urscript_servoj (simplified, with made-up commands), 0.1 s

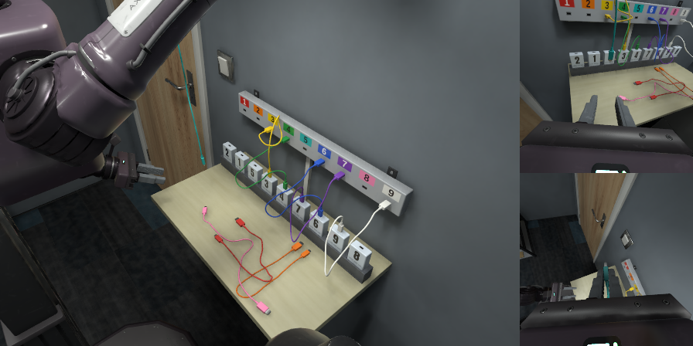R joints 128 13 -82 107 -69 10 118, 408 141 553, 40 45 -80, 91 -29 29, 8. L joints 17 55 -113 119 71 -18 -151, 300 122 121, 84 -33 -44, -36 -93 0, 32. Torso joints 947. Base. Camera 17 -689 796, 48 60 -63, 78 -63 0
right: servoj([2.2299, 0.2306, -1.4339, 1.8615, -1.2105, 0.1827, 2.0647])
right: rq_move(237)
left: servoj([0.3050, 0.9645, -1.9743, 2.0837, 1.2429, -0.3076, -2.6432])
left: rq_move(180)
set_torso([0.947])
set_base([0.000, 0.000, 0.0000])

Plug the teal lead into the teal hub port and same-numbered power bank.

right: rq_move(255)
set_base([0.000, 0.000, 0.0003])
